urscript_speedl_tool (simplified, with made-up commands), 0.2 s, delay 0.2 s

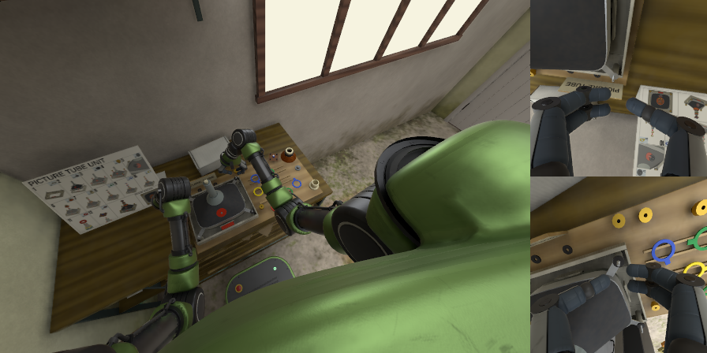R -148 730 466, 0 100 0, 97 0 25, 20, tips 0 -19 129, 12 18 131, -12 18 131. L -369 689 309, -13 91 40, -89 7 -44, 19, tips 0 18 130, 12 -18 131, -12 -17 130. Base. Camera 1640, 0 85 52, 100 0 0

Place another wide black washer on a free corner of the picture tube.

right: speedl(in_tool([0.000, 0.000, 0.000, 0.00, 0.00, 0.00]), a=5)
right: rq_move(214)
right: set_thumb([0.000, 0.000, 0.000])
right: set_index([0.000, 0.000, 0.000])
right: set_middle([0.000, 0.000, 0.000])
left: speedl(in_tool([-0.033, -0.016, 0.026, 0.18, -0.33, -0.98]), a=5)
left: rq_move(217)
left: set_thumb([0.000, 0.000, 0.000])
left: set_index([0.000, 0.000, 0.000])
left: set_middle([0.000, 0.000, 0.000])
set_base([0.000, 0.000, 0.00])
